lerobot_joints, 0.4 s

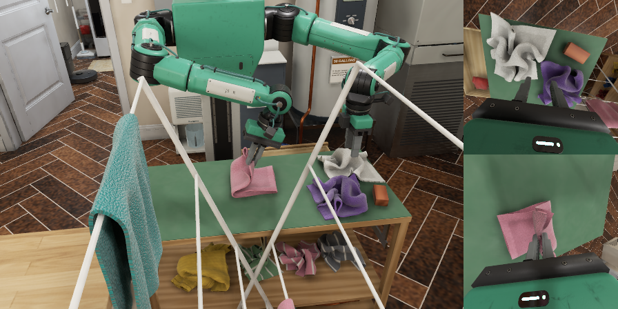R joints 91 -2 -105 77 89 -97 79, 570 51 927, 0 -37 -93, -2 -93 37, 7. L joints 71 55 -71 98 -100 95 130, 600 343 960, 0 0 -100, 100 -2 0, 41. Torso joints 652. Base. Camera 1498 -81 1531, -85 7 -53, 10 99 -4
{"right_j1.pos": 90.8, "right_j2.pos": -1.5, "right_j3.pos": -104.9, "right_j4.pos": 77.1, "right_j5.pos": 89.2, "right_j6.pos": -97.0, "right_j7.pos": 79.4, "right_grip.pos": 7, "left_j1.pos": 71.3, "left_j2.pos": 55.1, "left_j3.pos": -70.5, "left_j4.pos": 98.2, "left_j5.pos": -100.0, "left_j6.pos": 95.3, "left_j7.pos": 129.8, "left_grip.pos": 37, "t1.pos": 652.4, "forward.pos": 0.0, "left.pos": 0.0, "turn_left.pos": 0.0}

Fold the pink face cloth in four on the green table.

{"right_j1.pos": 90.3, "right_j2.pos": -3.1, "right_j3.pos": -105.4, "right_j4.pos": 75.2, "right_j5.pos": 88.9, "right_j6.pos": -97.5, "right_j7.pos": 79.2, "right_grip.pos": 4, "left_j1.pos": 71.3, "left_j2.pos": 55.1, "left_j3.pos": -70.5, "left_j4.pos": 98.2, "left_j5.pos": -100.0, "left_j6.pos": 95.3, "left_j7.pos": 129.8, "left_grip.pos": 37, "t1.pos": 652.4, "forward.pos": 0.0, "left.pos": 0.0, "turn_left.pos": 0.0}
